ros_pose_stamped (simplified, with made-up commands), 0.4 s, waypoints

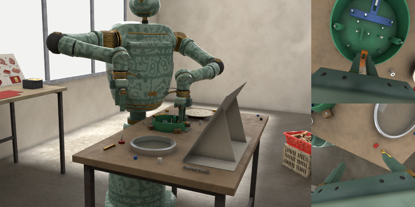R 375 -331 152, -1 0 -100, 95 -32 -1, 110. L 409 -2 49, -2 1 -100, -51 86 1, 17. Base. Camera 1604 -1014 458, -80 57 -21, 58 82 2
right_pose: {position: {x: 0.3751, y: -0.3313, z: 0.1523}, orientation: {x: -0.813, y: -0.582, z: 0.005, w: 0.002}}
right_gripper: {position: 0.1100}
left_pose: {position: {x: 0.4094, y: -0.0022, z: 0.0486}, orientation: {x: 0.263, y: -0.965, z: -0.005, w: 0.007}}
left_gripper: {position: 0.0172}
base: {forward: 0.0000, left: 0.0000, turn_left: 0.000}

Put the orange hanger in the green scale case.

left_pose: {position: {x: 0.4088, y: -0.0019, z: 0.0383}, orientation: {x: 0.263, y: -0.965, z: -0.005, w: 0.007}}
left_gripper: {position: 0.0094}
